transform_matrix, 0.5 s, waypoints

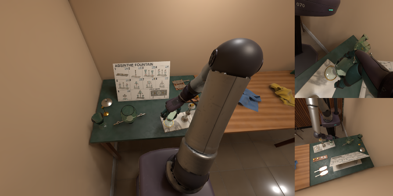R 376 -33 130, 0 0 -100, -26 97 0, 87, tips 15 -4 124, 24 98 126, 6 97 126, -10 40 59, -22 40 53. Base. Camera 16 147 796, 61 -5 -79, -8 -100 0
matrix: -0.965 -0.262 0.002 0.376 -0.262 0.965 -0.001 -0.033 -0.001 -0.002 -1.000 0.130; gripper: 0.087; thumb: 0.015 -0.004 0.124; index: 0.024 0.098 0.126; middle: 0.006 0.097 0.126; ring: -0.010 0.040 0.059; little: -0.022 0.040 0.053
base: 0.000 0.000 0.000

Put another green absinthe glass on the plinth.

matrix: -0.965 -0.262 0.002 0.376 -0.262 0.965 -0.001 -0.033 -0.001 -0.002 -1.000 0.164; gripper: 0.086; ring: -0.010 0.041 0.064; little: -0.021 0.039 0.059
